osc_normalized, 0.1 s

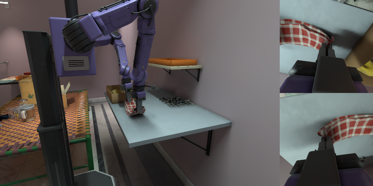R 364 -110 867, 5 15 -99, 0 99 15, 7. L 363 85 865, 8 -7 -99, -1 100 -7, 10. Base. Camera 57 -903 1191, 36 90 -26, 93 -37 -1

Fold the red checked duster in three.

[0.012, 0.009, 0.064, -0.017, -0.003, 0.003, 0.86, 0.010, 0.006, 0.066, -0.006, 0.000, 0.000, 0.88, 0.000, 0.000, 0.000]
